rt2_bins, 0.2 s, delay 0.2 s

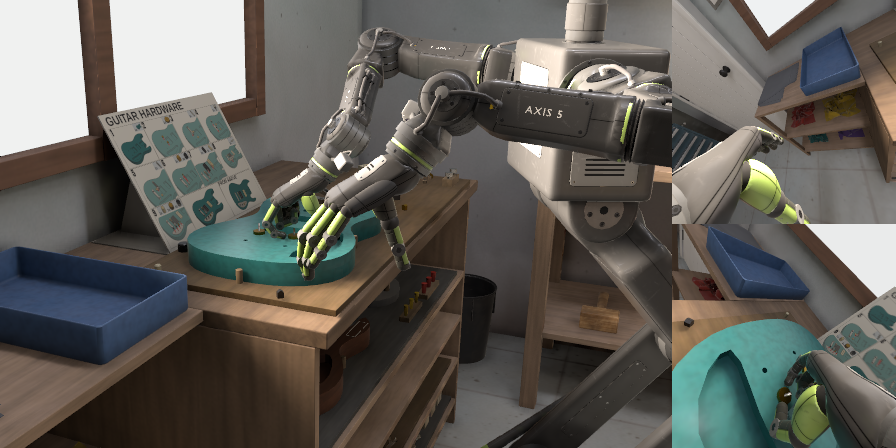R 509 -70 51, -1 -1 -100, 100 7 -1, 14, tips 17 27 106, 18 66 107, 7 45 63, -10 42 56, -22 42 51. L 418 421 184, 0 0 -100, -99 -11 0, 96, tips 15 12 123, 21 -106 124, 4 -106 125, -13 -107 122, -28 -104 102. Base. Camera 468 1281 496, -3 -96 -29, -100 3 1

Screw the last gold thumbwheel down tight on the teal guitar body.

0 128 129 129 128 128 165 219 128 128 128 128 128 128 128 127 131 128 128 130 128 127 129 128 128 128 128 128 128 0 128 128 128 128 128 128 128 128 128 128 128 128 128 128 128 128 128 128
